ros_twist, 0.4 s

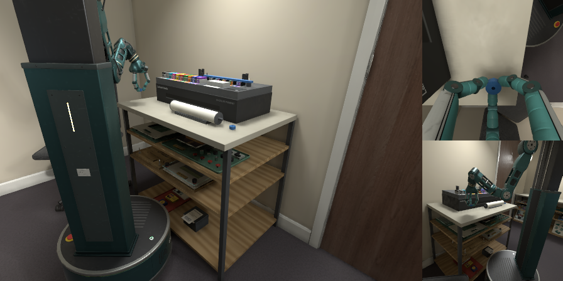R 441 -54 877, 0 0 -100, -26 97 0, 22, tips 0 -18 152, 18 10 152, -17 10 152. Base. Camera -897 -460 1107, 92 -1 -38, -1 -100 2

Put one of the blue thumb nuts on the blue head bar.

twist: {linear: {x: 0.002, y: -0.218, z: 0.142}, angular: {x: -0.04, y: -0.01, z: 0.06}}
gripper: {position: 0.007}
thumb: {thumb_x: 0.000, thumb_y: 0.000, thumb_z: 0.000}
index: {index_x: 0.000, index_y: 0.000, index_z: 0.000}
middle: {middle_x: 0.000, middle_y: 0.000, middle_z: 0.000}
cmd_vel: {linear: {x: 0.000, y: 0.000}, angular: {z: 0.000}}
